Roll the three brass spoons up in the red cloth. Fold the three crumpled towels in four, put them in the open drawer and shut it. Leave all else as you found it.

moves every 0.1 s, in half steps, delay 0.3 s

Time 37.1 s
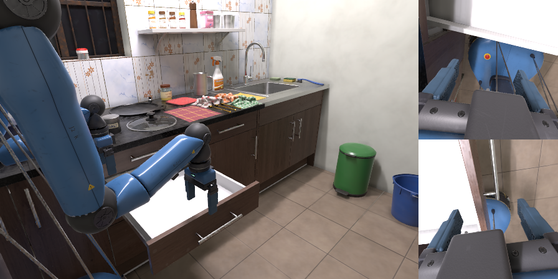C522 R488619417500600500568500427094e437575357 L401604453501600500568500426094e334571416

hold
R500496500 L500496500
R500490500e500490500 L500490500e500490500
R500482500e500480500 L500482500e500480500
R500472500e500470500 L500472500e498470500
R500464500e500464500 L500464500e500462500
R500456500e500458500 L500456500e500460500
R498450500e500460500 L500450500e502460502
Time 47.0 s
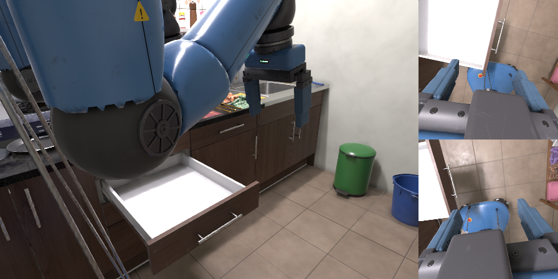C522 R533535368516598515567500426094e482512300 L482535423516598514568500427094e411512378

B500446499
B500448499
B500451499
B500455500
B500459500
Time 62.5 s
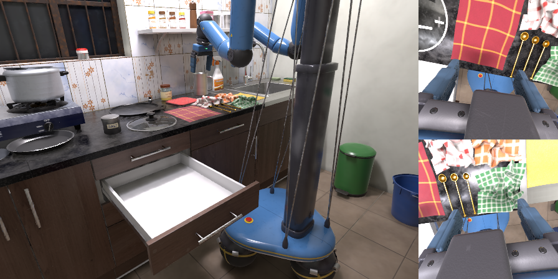C522 R541535637486598516575500566094e608512586 L485535588486598516575500567094e528512515

hold
hold
hold
hold
hold
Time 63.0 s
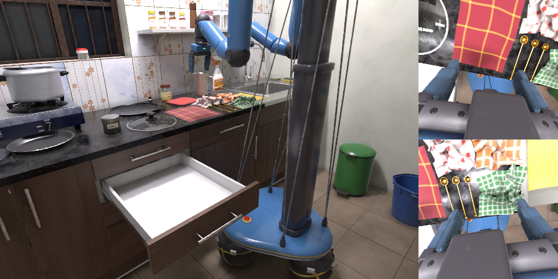C522 R539535638486598516575500566094e606512587 L483535589486598516574500567094e526512517

R500510500e500510500 L500510500e500510500
R500526498e500526500 L500526498e500526500
R502540498e502538500 L502540498e500538498
R500546500e502542498 L500546500e502542498
R500546502e502542500 L500546502e500542498
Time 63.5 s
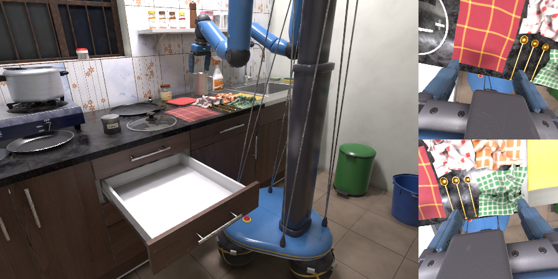C522 R539536639486598516575500566094e606513587 L483536589486598516574500567094e526513517

R500536500e498540500 L500536502e498540502
R500522500e496532502 L500522500e498532504
hold
hold
hold
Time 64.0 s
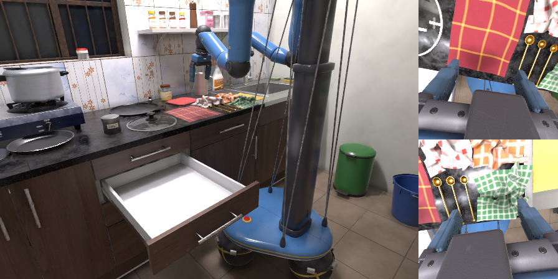C522 R539548638486598516575500566094e606526587 L483548589486598516574500567094e526526517

hold
hold
R476520478496500496460 L482500479500502500500
R450542456493502493460 L462500457500506500500
R441548449491502493460 L455500450500508500500
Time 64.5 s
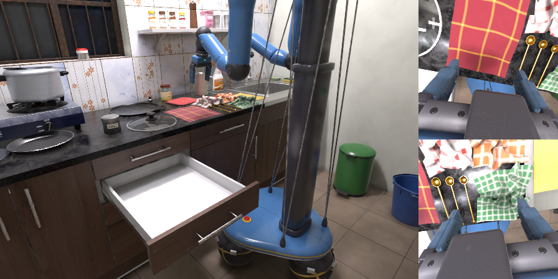C522 R539548639486598516575500566094e606526587 L483548589486598516574500567094e526526517

R441546449491500493500 L455500450500508500500
R441546449492500495500 L457500449500506500500
R444546451490502495460 L458500453500506500500
R444546451489502493466 L458500453500506502500
R444546451491500493500 L458500451500506502500
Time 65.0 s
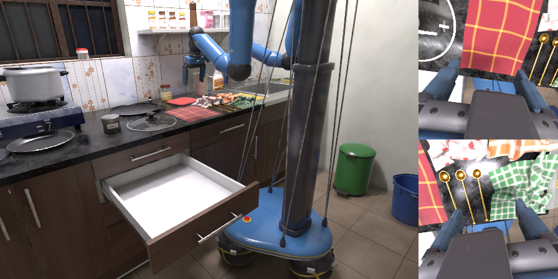C522 R525560627492599510576499565073e598526589 L473548577487598517578499562094e528526513

R444546451492500495500 L458500451498506500500
R446542453492502495500 L460500455498506500500
R467524471 L475500472
R491506491498500500500
R502500500 L502498500500500502500
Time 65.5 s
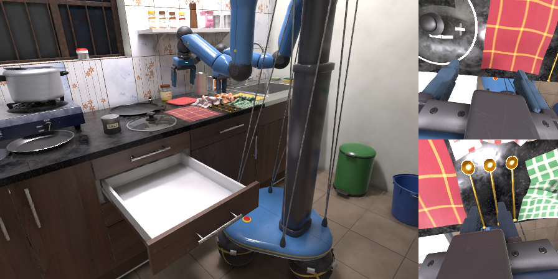C522 R510573613499600502577499564032e585523591 L461548564488598518582499557094e527526514

hold
hold
hold
R502522496500500500496
R505544494
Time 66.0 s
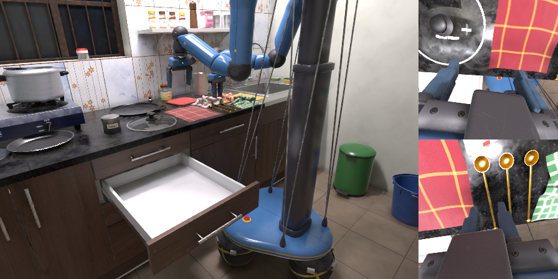C522 R507575611500600500577500564032e584523591 L459548562488598518583500556094e528526514

R509550493
R509548493
R509548491
R507544491500498500500
R504526496
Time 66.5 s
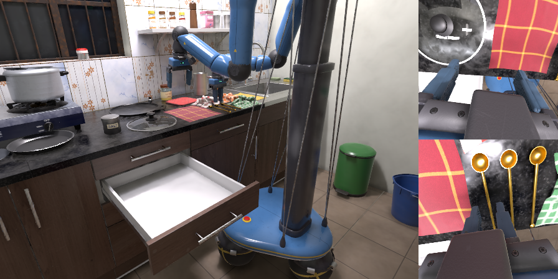C522 R508584609500600500577500564028e586523590 L459548561488598518583500556094e528526514

hold
R500500500
hold
hold
R500502500
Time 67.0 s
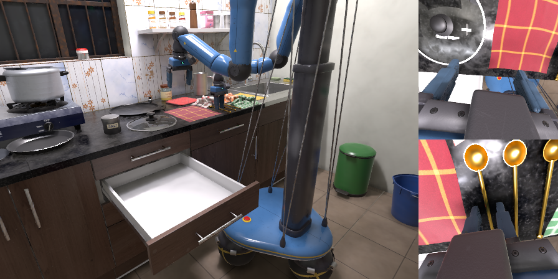C522 R509592608500600500576500565028e586523590 L459548562488598518583500556094e528526514

R500504500 L500500500
hold
R502502500
R502504500
R502504500
R500504500
R500504500
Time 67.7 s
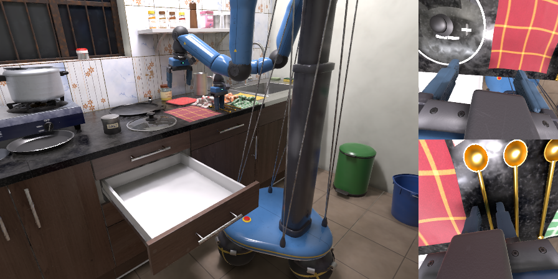C522 R509592608500600500576500565028e586523590 L459548562488598518583500556094e528526514

R500502500
R500502500
R500504500
R500506500498502502500
R500500500500500500500
hold
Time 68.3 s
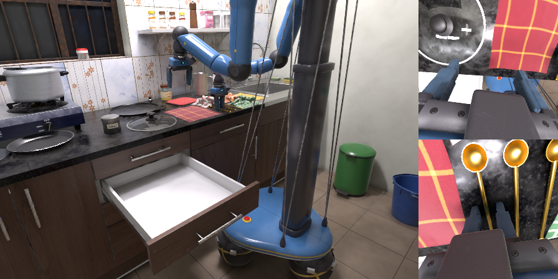C522 R509594608500600500576500565027e586523590 L459548562488598518583500556094e528526514

R498500500500500500500
hold
hold
hold
R500500500500500500493
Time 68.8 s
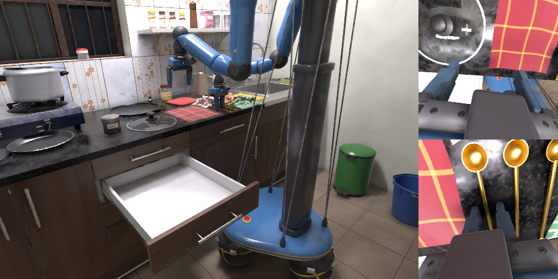C522 R509594608500600500576500565028e586523590 L459549562488598518583500556094e528526514

hold
R500498500
R502498500500500500493
hold
R500500500500500500494
hold
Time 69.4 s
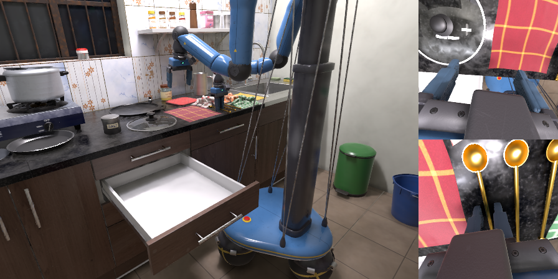C522 R509593608500600500576500565015e586523590 L459548562488598518583500556094e528526514

R500500500500500500497
hold
R500500500500500500497
hold
hold
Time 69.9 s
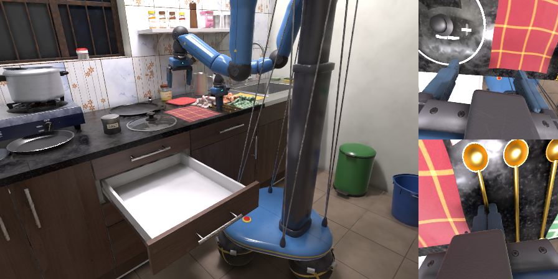C522 R509593608500600500576500565006e586523590 L459548562488598518583500556094e528526514

R500500500500500500504
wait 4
R496472500
R486450499
R461460495500502500500
R435478496
R423486495500502500500
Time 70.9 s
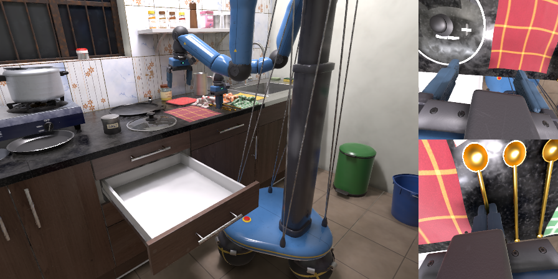C522 R508588608500600500576500565005e586523590 L459548562488598518583500556094e528526514

R423490495
R427500494498502502500
R431512492
R433518490
R437516491
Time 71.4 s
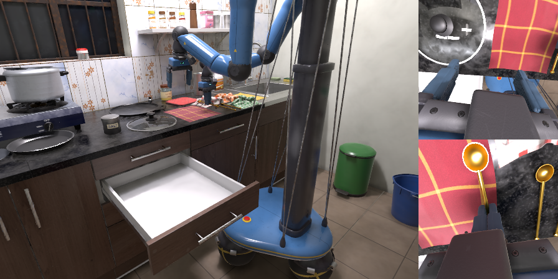C522 R490585607500600500577500563005e571517592 L459549562488598518583500556094e528526514

R461508495
hold
hold
hold
hold
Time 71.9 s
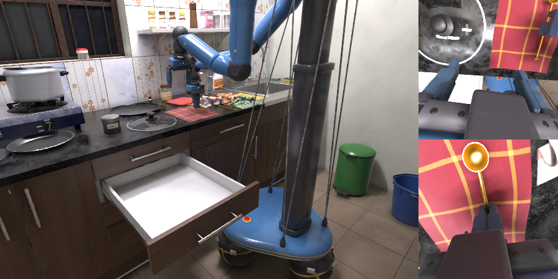C522 R476589605500600499578501563005e552505594 L459549562488598518583500556094e528526514

R500506500
R500512498502500500500
R500512498
R500512498
R502512500
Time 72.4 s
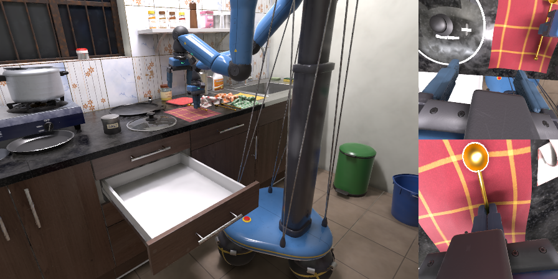C522 R476590605499600500578501563005e551505594 L459548562488598518583500556094e528526514

R502512500500502498500
hold
R498500500502500500500
hold
hold
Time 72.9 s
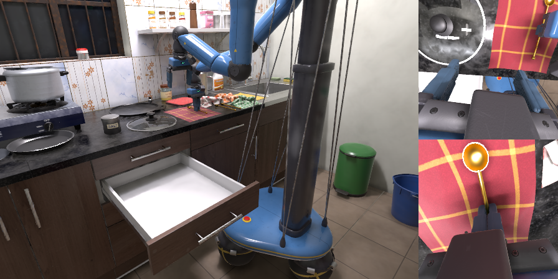C522 R476593605500600500578500562005e549503594 L459548562487598518583500556094e528526514

R502500500500500500521
hold
hold
hold
hold
hold
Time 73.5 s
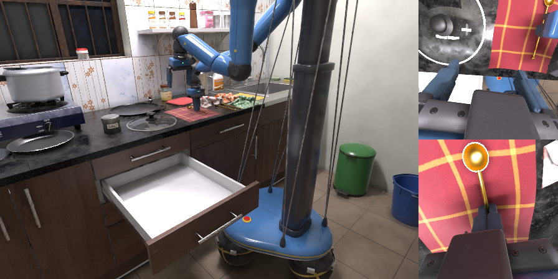C522 R476593605500600501578499562005e549503594 L459548562488598518583500556094e528526514

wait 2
R500496500
R502484498
R502472498
R504468498
R504470498
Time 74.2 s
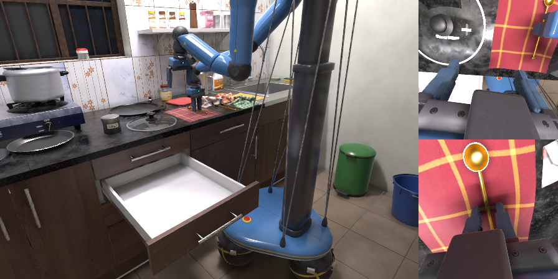C522 R476592605500600501578499562026e549503594 L459548562488598518583500556094e528526514

R502482498
hold
hold
hold
R531494505
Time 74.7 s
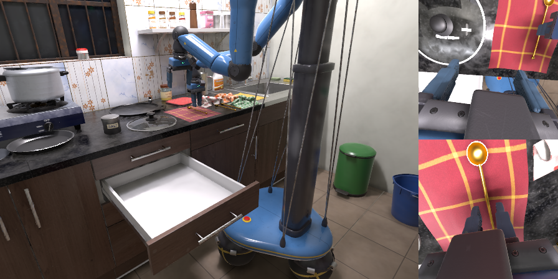C522 R477586604500600501578499562026e553507593 L459548562488598518583500556094e528526514

R561486511498498500500
R573486512
R573486512
R571488514500498500500
R569490514
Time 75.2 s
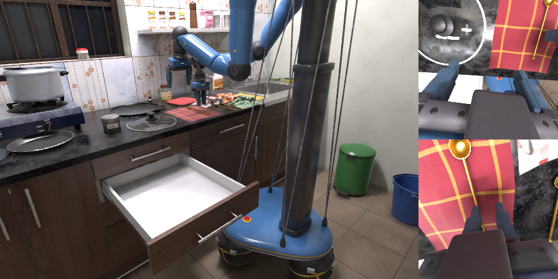C522 R485584606500600500578500563026e561512593 L459549562488598518583500556094e528526514

R574502520
R579514529
R581520533
R575520532500498500500
R546512518
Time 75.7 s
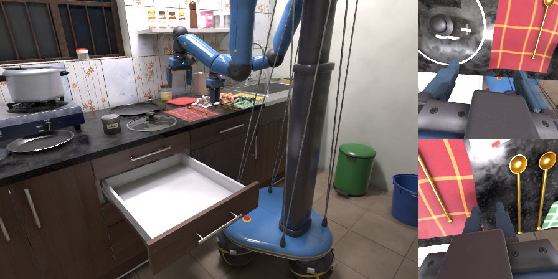C522 R505582610500600500577500564026e581522591 L459549561488598518583500556094e528526514

hold
hold
R498500500
hold
hold
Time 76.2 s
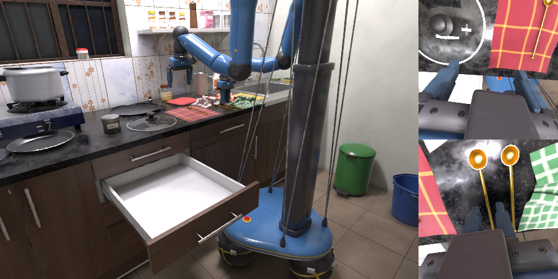C522 R518586616499600500576501565026e594525590 L459548562487598518583500556094e528526514

R502510500
R502522500
R500526500
R500524502500502500500
R500516502
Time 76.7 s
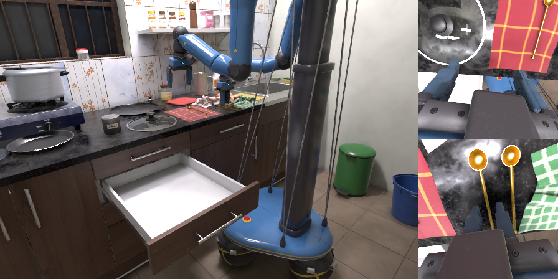C522 R518588616500600500576500565026e594525590 L459548562487598518583500556094e528526514

R500510500
R500508500
R500506500
R500504500
hold
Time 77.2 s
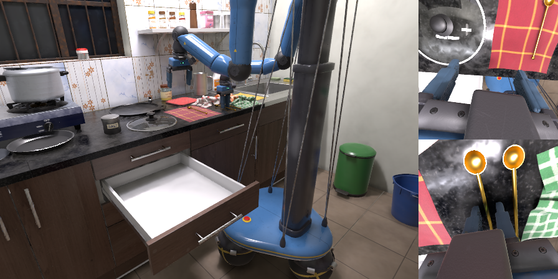C522 R518593616500600500577500564026e593525590 L459548562488598518583500556094e528526514

hold
hold
R500498500500500500493
hold
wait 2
R500500498500500500493
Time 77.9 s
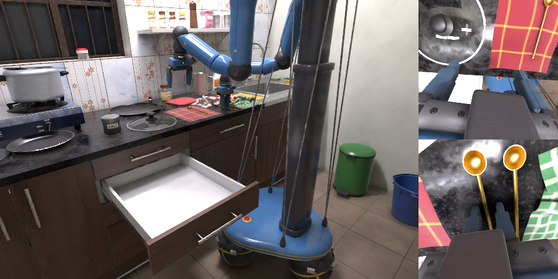C522 R518593616500600500577500564026e593525590 L459548562488598518583500556094e528526514

hold
R502500500500500500496
hold
R500500500500500500497
R500500500
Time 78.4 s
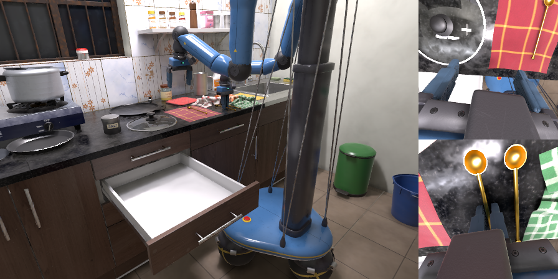C522 R518593616500600500577500564007e593525590 L459548562488598518583500556094e528526514

hold
R500500500500500500504
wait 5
R496472498
R486448497
R463458493500498500500
R441478489502496500500
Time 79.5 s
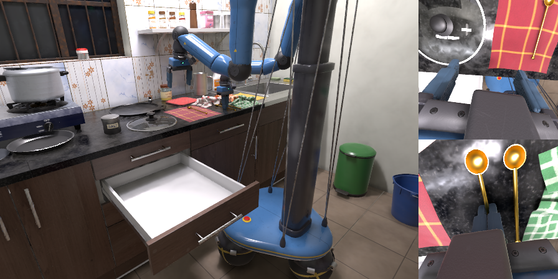C522 R518593616500600500577500564005e593525590 L459548562488598518583500556094e528526514

R433486486502496500500
R431488486502496502500
R433488486502496502500
R435488486500496502500
R441496487
